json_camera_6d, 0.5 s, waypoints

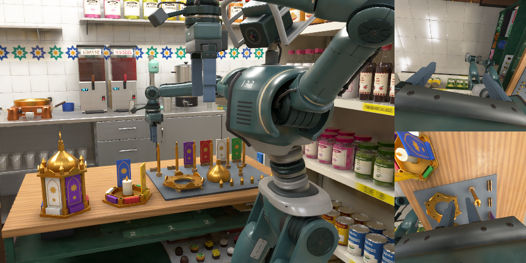R -198 33 1606, 1 98 18, -36 -17 92, 26. L 10 -73 667, 1 98 19, -17 -18 97, 110. Base. Camera 538, -1 -98 -19
{"right": {"position": [-0.198, 0.033, 1.606], "rotation": [-0.934, 0.074, -0.349, -0.356, -0.168, 0.919], "gripper": 0.026}, "left": {"position": [0.010, -0.073, 0.667], "rotation": [-0.985, 0.041, -0.166, -0.171, -0.185, 0.968], "gripper": 0.110}, "base": [0.000, 0.000, 0.000]}

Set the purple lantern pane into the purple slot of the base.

{"right": {"position": [-0.075, 0.014, 1.760], "rotation": [-0.941, 0.068, -0.331, -0.338, -0.175, 0.925], "gripper": 0.026}, "left": {"position": [0.010, -0.073, 0.667], "rotation": [-0.985, 0.040, -0.166, -0.171, -0.184, 0.968], "gripper": 0.110}, "base": [0.000, 0.000, 0.000]}
